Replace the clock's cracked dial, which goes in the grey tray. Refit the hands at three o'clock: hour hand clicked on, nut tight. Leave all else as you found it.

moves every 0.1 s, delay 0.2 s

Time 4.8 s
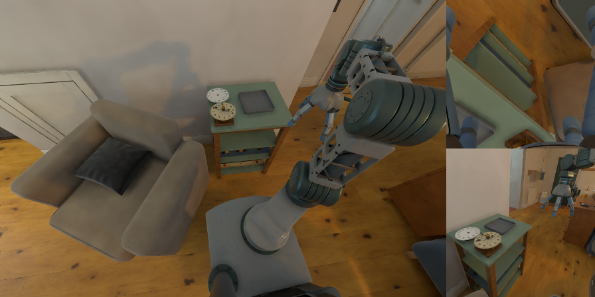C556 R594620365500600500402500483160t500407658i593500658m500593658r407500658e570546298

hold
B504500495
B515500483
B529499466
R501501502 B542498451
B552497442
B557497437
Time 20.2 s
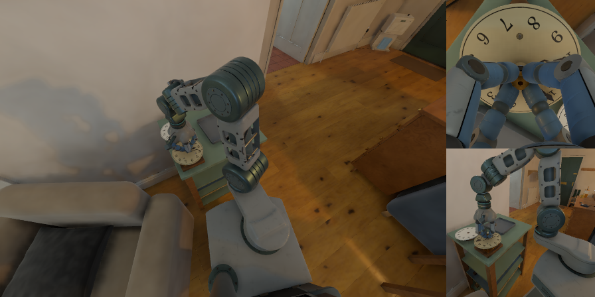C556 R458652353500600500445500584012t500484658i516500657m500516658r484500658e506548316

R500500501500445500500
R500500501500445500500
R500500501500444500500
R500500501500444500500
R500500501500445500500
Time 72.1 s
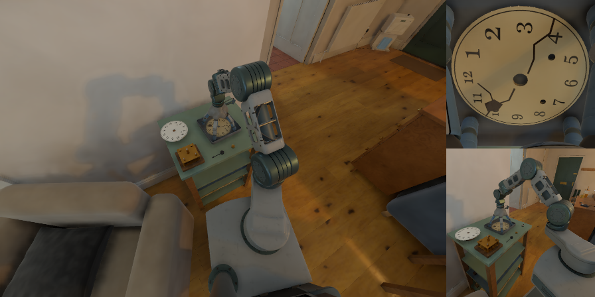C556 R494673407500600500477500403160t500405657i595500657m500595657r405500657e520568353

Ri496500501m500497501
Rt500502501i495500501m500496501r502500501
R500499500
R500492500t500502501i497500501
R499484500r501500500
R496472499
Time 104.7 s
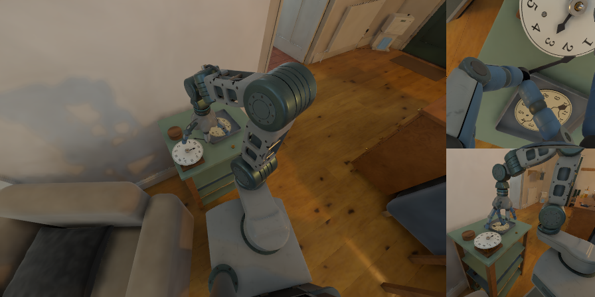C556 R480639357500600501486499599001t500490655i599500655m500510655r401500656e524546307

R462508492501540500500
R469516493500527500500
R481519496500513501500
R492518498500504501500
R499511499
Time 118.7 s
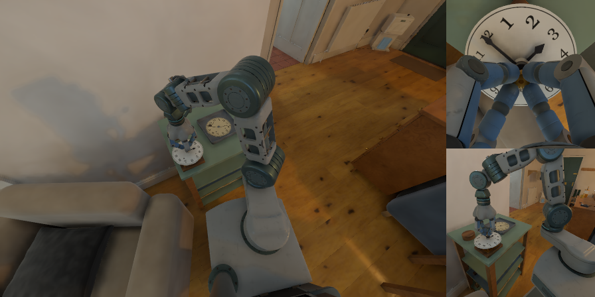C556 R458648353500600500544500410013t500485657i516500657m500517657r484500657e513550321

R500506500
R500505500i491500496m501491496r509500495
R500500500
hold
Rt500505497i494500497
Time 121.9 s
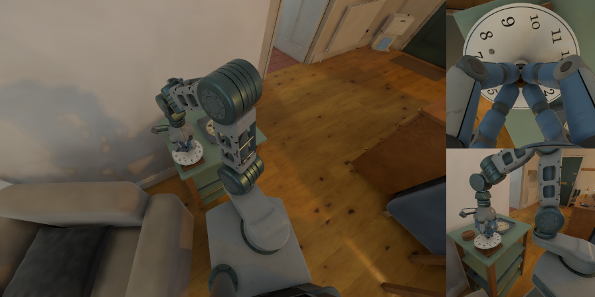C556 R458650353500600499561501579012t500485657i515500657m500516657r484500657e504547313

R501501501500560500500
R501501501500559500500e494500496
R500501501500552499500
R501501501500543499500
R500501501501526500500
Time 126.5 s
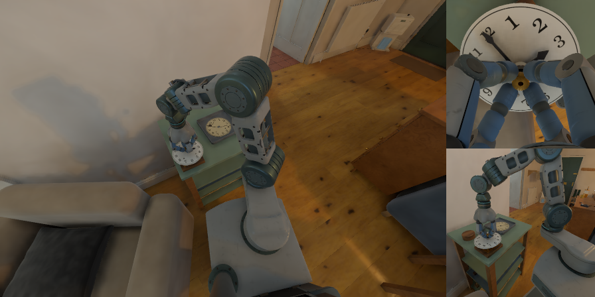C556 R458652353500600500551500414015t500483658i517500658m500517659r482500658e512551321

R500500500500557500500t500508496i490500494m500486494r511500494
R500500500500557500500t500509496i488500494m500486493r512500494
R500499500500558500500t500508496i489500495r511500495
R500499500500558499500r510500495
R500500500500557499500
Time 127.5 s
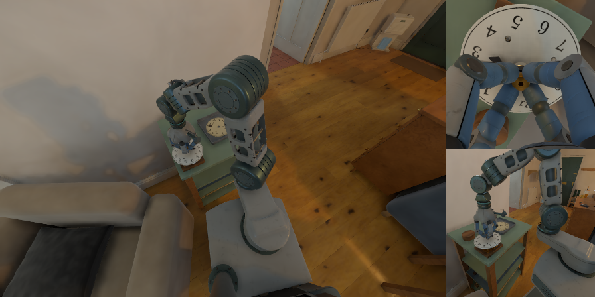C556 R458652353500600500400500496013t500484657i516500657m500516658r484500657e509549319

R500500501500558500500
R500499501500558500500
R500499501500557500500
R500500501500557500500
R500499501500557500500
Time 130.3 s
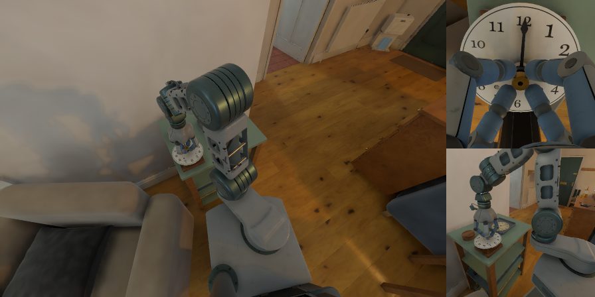C556 R458652353500600500599500487023t500479657i521500657m500521658r479500657e500547310

R500500500500443500500
R501500500500444500500
R500500500500444500500
R500500500499444500500
R500500500499444500500
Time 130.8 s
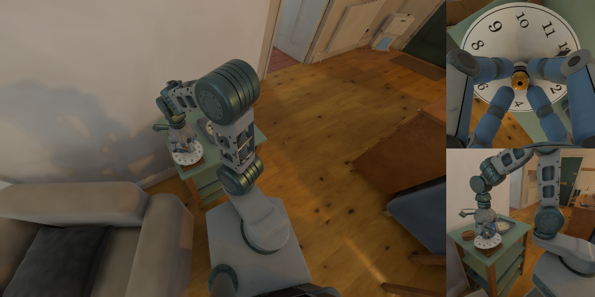C556 R458652353500600500563500578027t500477657i523500657m500523657r477500657e503548313

R500500500500443500500
R500499500500443501500
R500500500500444500500
R501500500500444500500
R500500500500444500500
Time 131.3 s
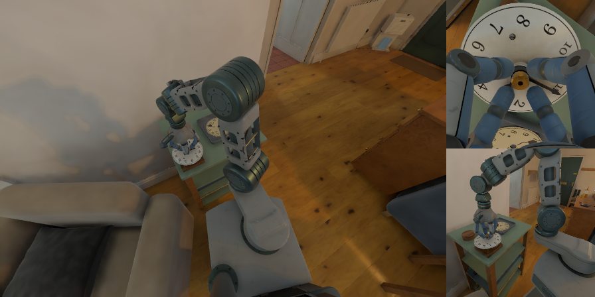C556 R458652353500600500464500593027t500477657i523500657m500523657r477500657e506548316

R500500500500444500500
R500500500500444500500
R500500500500444500500
R500500500500443500500
R500500500500443500500
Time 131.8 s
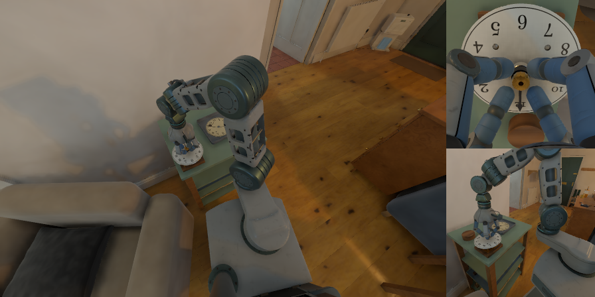C556 R458652353500600500401500517027t500477657i523500657m500523657r477500657e509549318

R500500500500444500500
R500499500500444500500
R500500500500444500500
R500500500500444500500
R500500500500444500500
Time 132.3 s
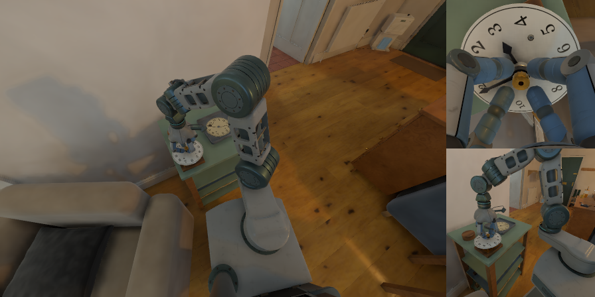C556 R458652353500600500435500424027t500477657i523500657m500523657r477500657e510550320

R500500500500443500500
R500500500500444500500t500505500i495500500m500496500r504500500
R501500500500451501500
R501499500500461501500t500505500r504500500
R500499500500483500500t500505500i495500500m500496500r504500500
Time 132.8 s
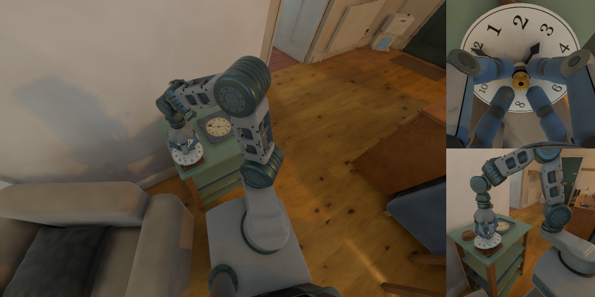C556 R458652353501600500532499405026t500478657i522500657m500523657r477500657e511551321

R499500500500507500500t500501500i495500500m500496500r504500500
R500500500500532500500i498500500r505500500
R500500500500549500500t500502499i498500499m500499499r501500499
R500501500500556500500t500506497i493500496m500495497r506500496
R500501500500557500500t500509496i489500494m500490495r510500494
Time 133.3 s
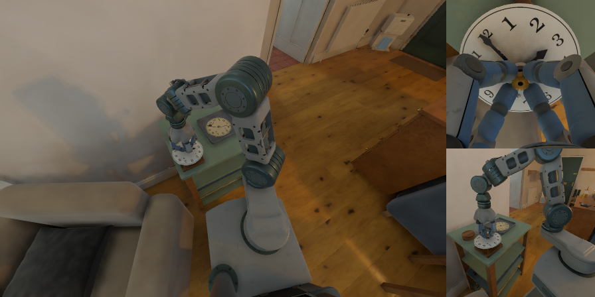C556 R458652353500600500544500410017t500482658i517500658m500518658r482500658e512551321

R500500500500557500500t500508496i487500493m500489494r511500494
R500499500500557500500i488500494
R499499500500558500500t500507497r510500495
R499499500500558500500m500490495
R499499500500557500500
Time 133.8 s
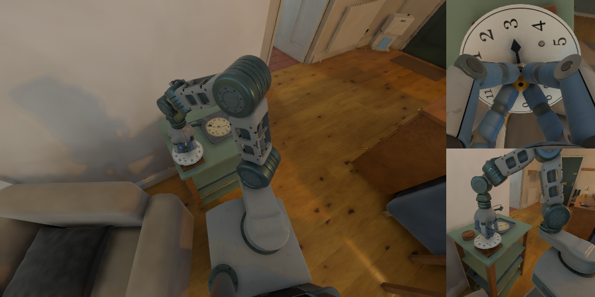C556 R458652353500600500445500416013t500485657i515500657m500517656r484500656e511550320

R499499500500557500500
R500499501500557500500
R500499501500557500500
R500499501500558500500
R500499501500558500500e498500499
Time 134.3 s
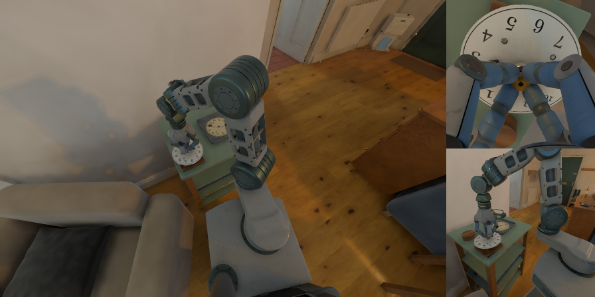C556 R458652353500600500400500506013t500485657i516500657m500517656r484500656e509549318

R500500501500557500500
R500499501500557500500
R500499501500558500500
R500500501500558500500
R500499501500557500500
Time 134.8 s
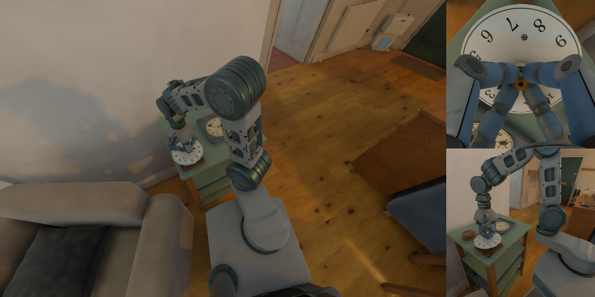C556 R458652353500600500456500590013t500485657i516500657m500517656r484500656e507548317

R501499501500557500500
R501499501501558500500
R501499501501558500500r509501496
R501500501500557500500
R501500501500557500500
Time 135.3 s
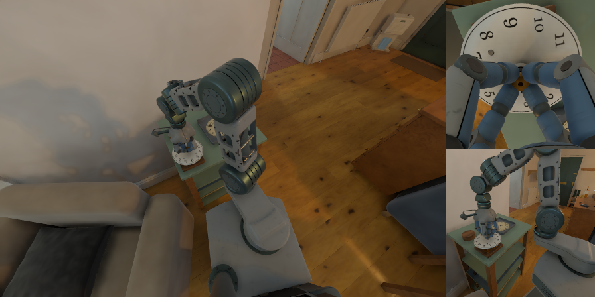C556 R458652353500600500557500582013t500485657i515500657m500517656r484500656e504548314

R501499500500557500500
R501499500500556499500
R501500500500551499500
R501500500500542500500
R501499500500524500500
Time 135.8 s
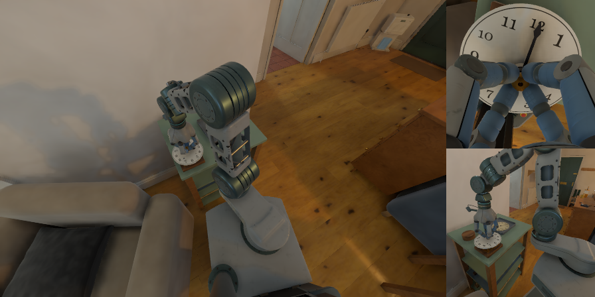C556 R458652353500600500600500493013t500485657i515500657m500517656r483500657e500547310

hold
R500499500500501500500
hold
Ri491501496m500492497r508501497
Rt500505497i493501496m500494497r506501497
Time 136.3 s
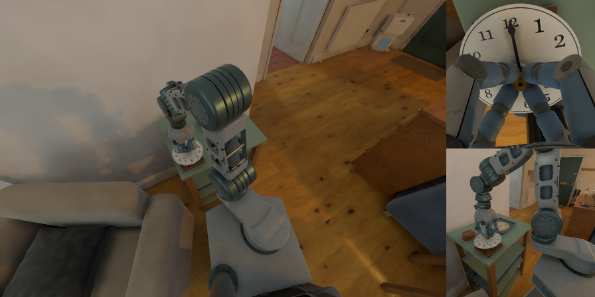C556 R458652353500600500589500454013t500485657i515500657m500517656r483500657e499547308

Ri493501496r506501497
Ri492501496r506501497
R501499500i492501497r506501498
Ri492501497r506501498
Ri492501496r506501497
Ri492501496r507501497
Rt500506497i491501495m499492496r508501496
Rt500503499i496501498m500496498r504501498
R501499499500501500500t500499500i500500501m500501500r500500501
R501499499500495500500t500498500i502500500m500502500r498500500
R500499499500483500500t500496500i504500500m500504500r496500500
R500500500500467500500i504500499m500504500r495500499
R500500500500454500500t500497500m500502500r497500500
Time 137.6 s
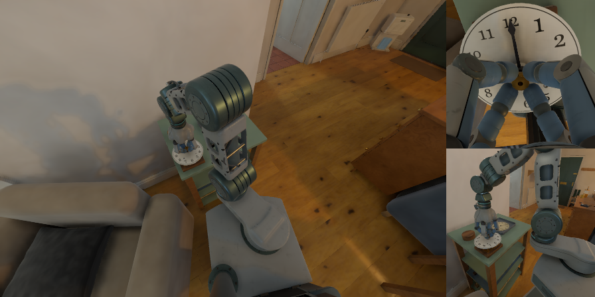C556 R458652353500600500590500457016t500483657i517500658m500518657r482500658e499547308

R500500500500447500500t500498500i504500500m500501500r498500500
R500499500500444500500t500498500m500501500
R501500500500443500500e509500509
R501500500500444500500t500499500m500502501r499500500
R500500501500444500500
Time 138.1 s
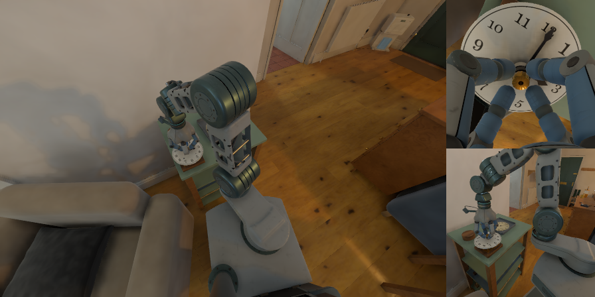C556 R458652353500600500593500536024t500479657i522500657m500521657r478500657e501547311

R499499500500444500500
R500500500500444500500
R501500500499444500500t500499500
R500500500499443500500
R500500500500443500500
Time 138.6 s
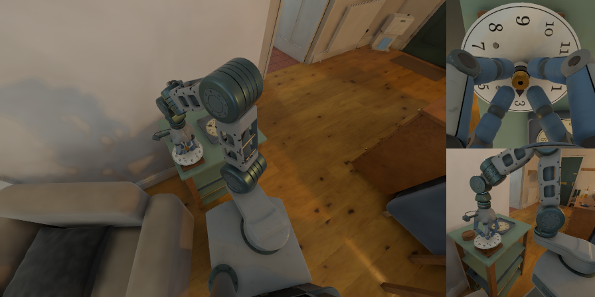C556 R458652353500600500516500599026t500478657i523500658m500523657r477500657e505548315

R500500500500444501500
R500500500500444500500
R500500500500444500500
R500500500500444500500
R500499500500444500500
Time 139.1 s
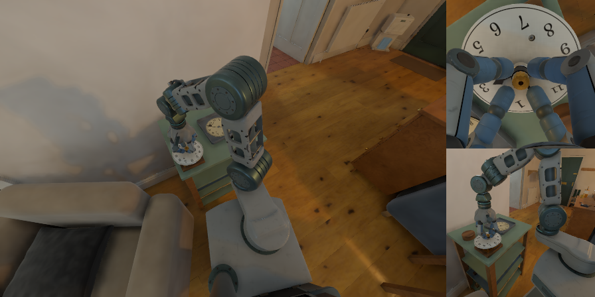C556 R458652353500600500423500564027t500477657i523500658m500523657r477500657e508548317

R500499500500444500500
R500500500500443500500
R501501500500443500500
R500500500500444500500
R500500500500444500500
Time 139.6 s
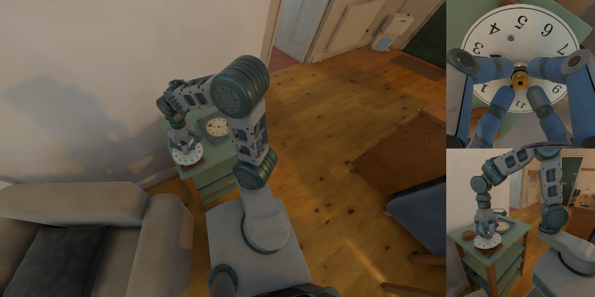C556 R458652353500600500406500466027t500477657i523500658m500523657r477500657e510549319

R500500500500444500500
R500500500500444500500
R500499500500443500500
R500500500500443500500
R500500500500448501500t500504500i495500500m500495500r504500500
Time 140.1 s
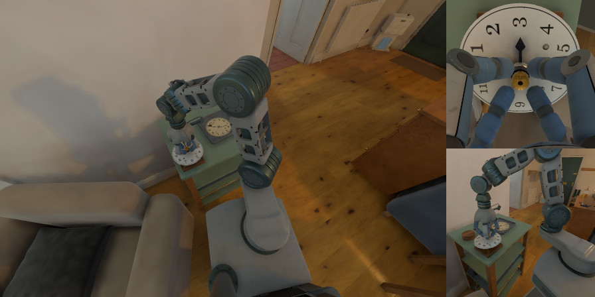C556 R458652352500600500481500402027t500477657i523500658m500523657r477500657e511550321

R500500500500454501500
R500499500500471500500i495500500m500495500r504500500
R500500500500495500500t500504500i495500500m500495500r504500500
R500500500500520500500t500504500i495500500m500495500r504500500
R500500500500541500500i499500500m500499500r504500501
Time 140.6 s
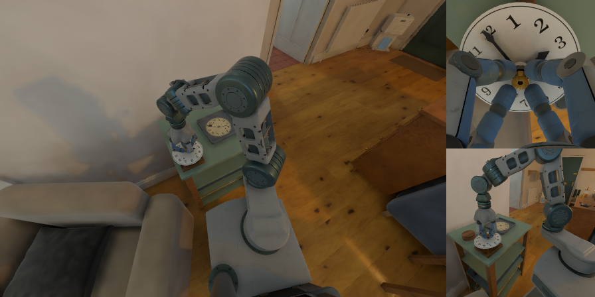C556 R458652353500600500561500421019t500480657i519500658m500519657r480500657e512551322

R500500500500554500500t500501499i496500498m500497498r502500499
R500500500500557500500t500503498i492500496m500492496r507500496
R501500500500557500500t500506496i487500493m500487493r511500493
R500500500500557500500
R500499500500558499500t500506497
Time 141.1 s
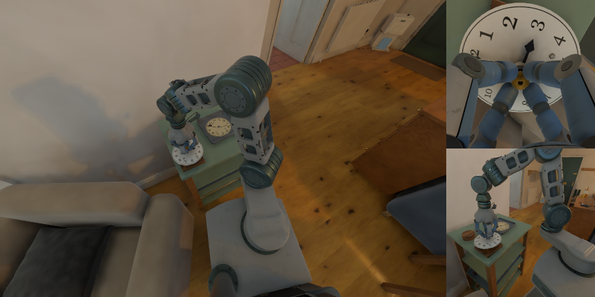C556 R458652353500600500494500400015t500483657i517500658m500517657r483500658e511550321

R500499500500558499500
R500499500500557500500
R501499500500557500500
R501499500500557500500
R501499500500557500500
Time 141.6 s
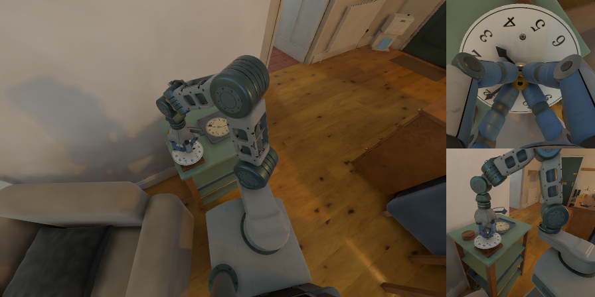C556 R458652352500600500410500456013t500484656i516500657m500516657r484500657e510549319

R501499500500557500500
R501499500500557500500e499500498
R501499500500557500500
R501499500500558500500
R500499500500558500500
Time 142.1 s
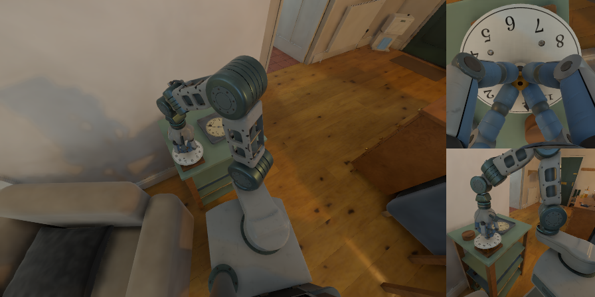C556 R458652353500600500417500555013t500484656i516500657m500516657r484500657e508549318

R501499500500557500500
R501499500500557500500
R501499500500557500500
R500499500500557500500
R500499500500557500500
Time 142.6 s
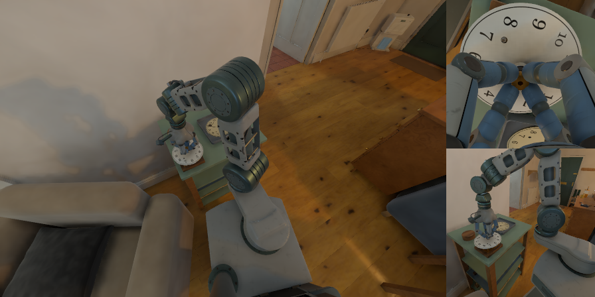C556 R458652353500600500507500600013t500484656i516500657m500516657r484500656e506548315

R500499500500557500500
R500498500500557500500
R500498500500557500500
R500499500500557500500
R500499500500553500500
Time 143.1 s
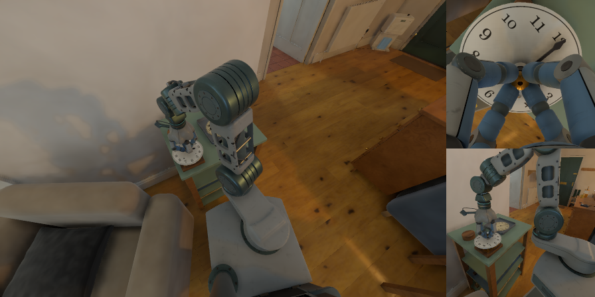C556 R458652353500600500590500543013t500484656i516500657m500515657r484500656e502548312

R500499500500547500500
R500498500501533500500
R500498500501516500500
hold
hold
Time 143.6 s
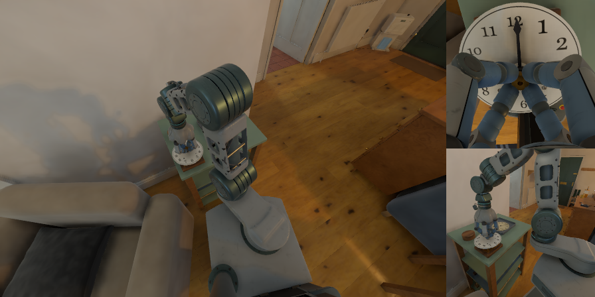C556 R458652353500600500591500459013t500484656i516500657m500516657r484500656e499547308

hold
Rt500504498i490500495m500491495r509500495
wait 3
Rt500502499i495500498m500495498r505500498
R500498500500499500500t500500501i501500500m500500501r500500501
R500498500500489500500t500498500i502500500m500502500r498500500
R500498500500476500500t500496500i504500500m500504500r496500500
R500499500500461500500m500503499r497500499
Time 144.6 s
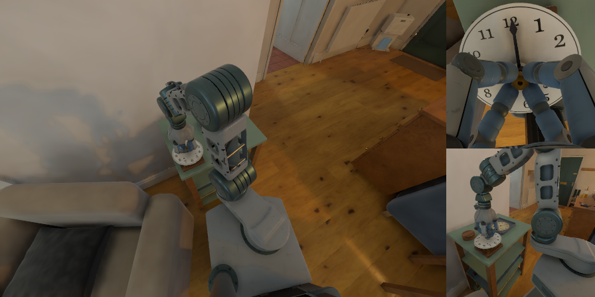C556 R458652353500600500590500456015t500483657i516500657m500517657r483500657e499547308

R500500500500449500500t500498500e508500510
R500501500500444500500i503500500m500502500
R501500500500444500500t500499500m500502500r498500500
R500500500500444500500t500498501m500502500r498500501
R500500500500443500500
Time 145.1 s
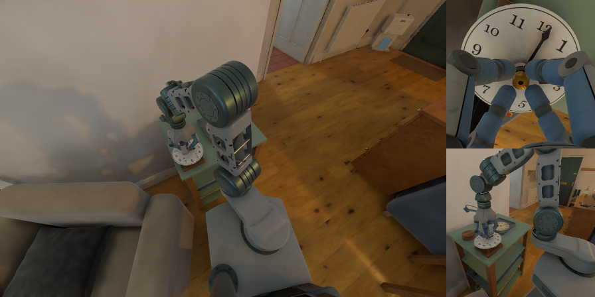C556 R458652353500600500596500528022t500479657i520500657m500520657r479500657e502547311

R501500500500443500500i501500500m500501500
R501500500500443500500
R500500500500444499500
R500500500500444499500
R500500500499443500500
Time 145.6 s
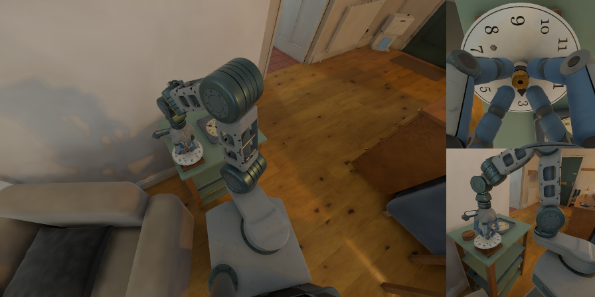C556 R458652353500600500524500597026t500477657i523500657m500522657r477500657e505548314

R500499500499443500500
R500500500500444500500
R500500500500444500500
R500500500500443500500
R500500500500443500500
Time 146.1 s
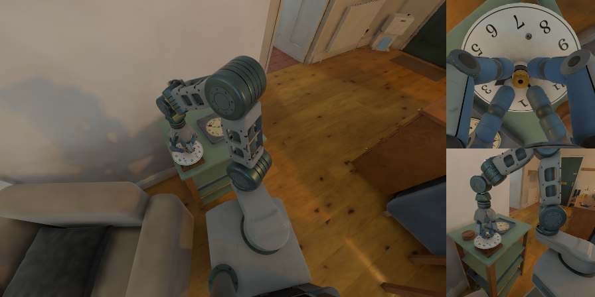C556 R458652353500600500429500570026t500477657i523500657m500523657r477500657e507548317

R500500500500444500500
R500500500500444500500
R500500500500443500500
R500499500500443500500
R501500500500444500500
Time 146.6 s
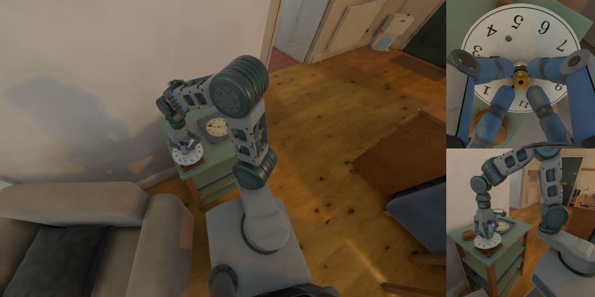C556 R458652353500600500403500474026t500477657i523500657m500523657r477500657e509549319

R501500500500444500500
R500500500500443500500
R500500500500444500500t500505500i495500500m500496500r505500500
R500500500500451500500
R500499500500461500500t500505500i495500500m500496500r505500500
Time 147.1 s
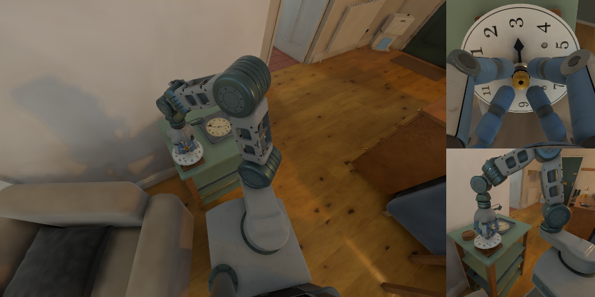C556 R458652353500600500474500404026t500477657i523500657m500523657r477500657e511550321

R500500500500483500500t500505500i495500500m500495500r505500500
R500500500500508500500t500505500i495500500r505500500
R500500500500533500500t500501500i495500500m500495500r501500500
R500500500500550500500t500503498i496500498m500497498r504500498
R500500500500558500500t500506496i491500495m500492495r509500495
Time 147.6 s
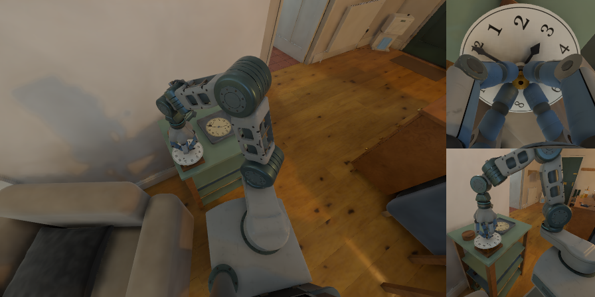C556 R458652353500600500521500402015t500484658i517500658m500518658r483500658e511551321

R500500500500559500500t500509495i488500492m500488493r514500492
R500500500500559500500r513500493
R500500500500560500500r512500494
R500499500500560500500i488500494
R500499500500558500500
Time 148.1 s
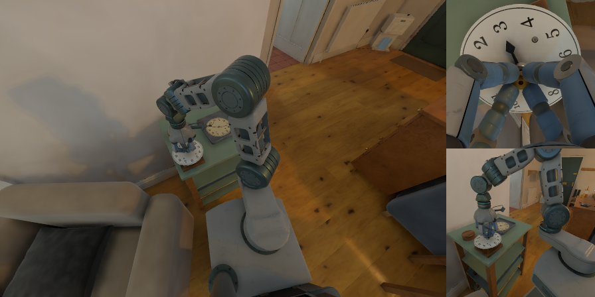C556 R458652353500600500428500430013t500485657i516500657m500517657r484500657e510550320

R499499500500552500500
R499499500500543500500
R500499500500525500500
R500499500500509500500
hold
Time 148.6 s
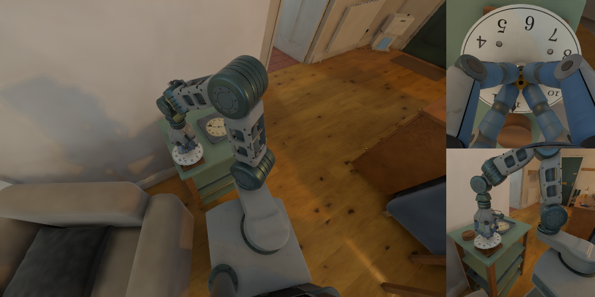C556 R458652353500600500402500521013t500485657i516500657m500516657r484500657e508549318

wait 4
R499500500
hold
hold
R500500500500515500500e502501501
R500500500500531500500
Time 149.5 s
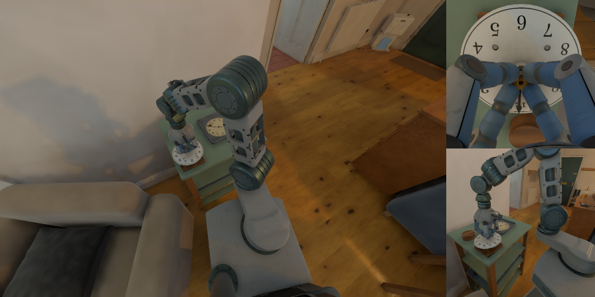C556 R458652353500600500404500528013t500485657i516500657m500516657r484500657e508549318

R500500501500537500500
R499500501500537500500
R500500500500538500500
R500500500500538500500
R500500501500537500500
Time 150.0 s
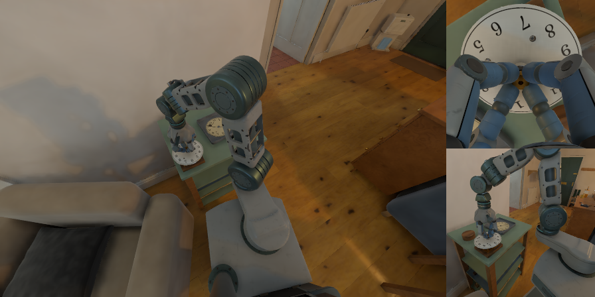C556 R458652353500600500434501575013t500485657i516500657m500516657r484500657e507549318

R500500501500537500500
R500499500500538500500
R500499500501538500500
R500500501501537500500
R500500501500537500500
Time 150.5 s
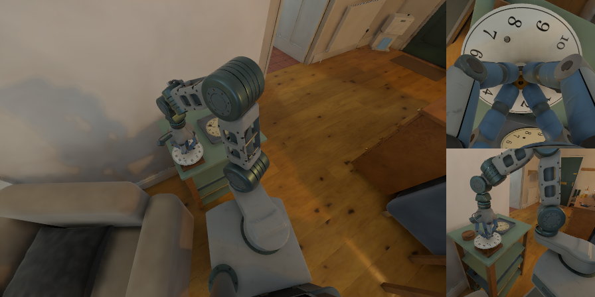C556 R458652352500600499497501600013t500485657i516500657m500516657r484500657e506548316

R500499501500538500500
R500499501500538500500
R500500500500538500500
R500500500500491500500
hold
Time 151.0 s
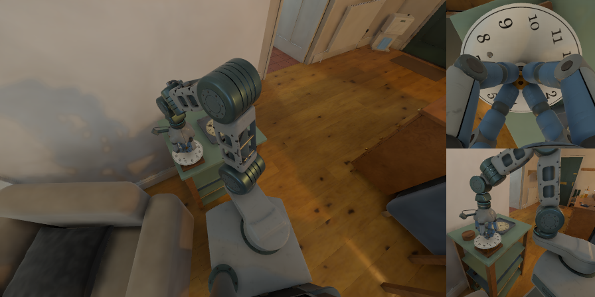C556 R458652353500600500561500579013t500484657i516500657m500516657r484500657e504548314

hold
hold
hold
R500500500500507500500
R500500500500513500500
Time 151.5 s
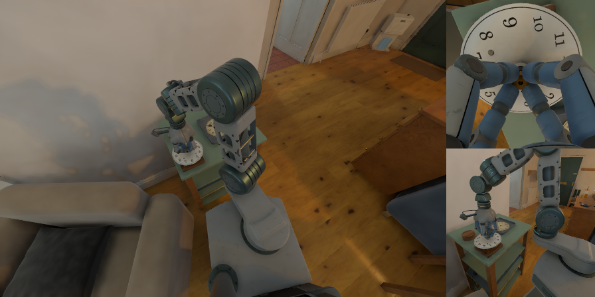C556 R458652353500600500548500588013t500485657i516500657m500516657r484500657e504548314

R500500500500516500500
R500500500500517500500
R500500500500497500500
hold
hold
